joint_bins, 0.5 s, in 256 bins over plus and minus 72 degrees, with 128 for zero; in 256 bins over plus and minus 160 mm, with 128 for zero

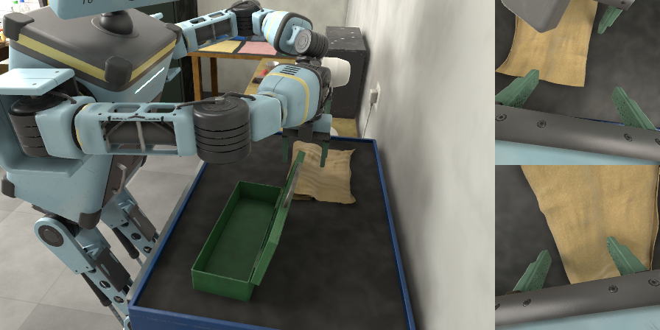R joints 114 4 -92 73 94 -89 -18, 522 32 37, 0 0 -100, 100 -5 0, 84. L joints 125 47 -103 99 120 -65 132, 508 157 83, -2 -49 -87, -100 4 -1, 110. Torso joints 451. Base. Camera 531 -815 545, -15 83 -53, 98 18 0

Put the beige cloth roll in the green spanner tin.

127 128 124 128 128 132 128 195 129 128 128 128 128 128 128 255 127 128 128 128
